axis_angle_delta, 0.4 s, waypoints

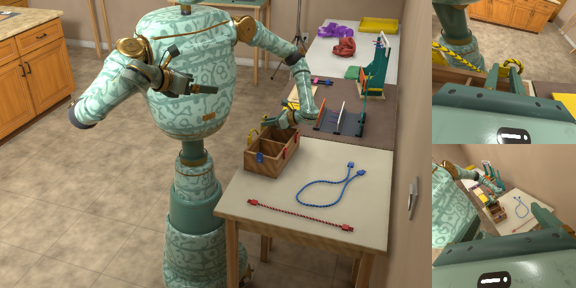R 412 -195 568, -7 93 -37, 100 8 0, 110. L 116 315 133, -82 -42 -39, -46 89 0, 24. Base. Camera 1370 -780 1068, -71 47 -53, 57 82 -3

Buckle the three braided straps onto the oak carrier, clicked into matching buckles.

right position: 0.0 0.0 0.0
left position: -0.1 0.0 -0.9; rotation: 0.49 -0.87 0.02 0.8; gripper: 0.0
base: 0.0 0.0 0.0
